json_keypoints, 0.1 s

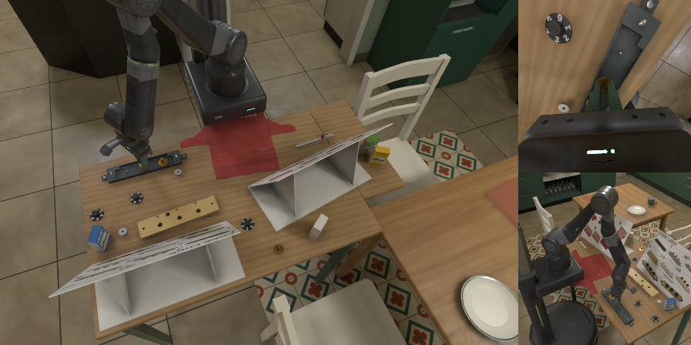R 255 -376 848, 0 0 -100, -86 -51 0, 11. Base. Camera 967 -253 1770, -49 23 -84, 36 93 4
{"arm": {"points": [254.5, -375.3, 968.2, 268.0, -367.8, 848.1, 241.1, -383.8, 848.2]}, "base": [0.0, 0.0, 0.000]}

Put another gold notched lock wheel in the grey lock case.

{"arm": {"points": [253.7, -374.3, 963.1, 262.3, -369.6, 843.1, 245.1, -379.8, 843.1]}}
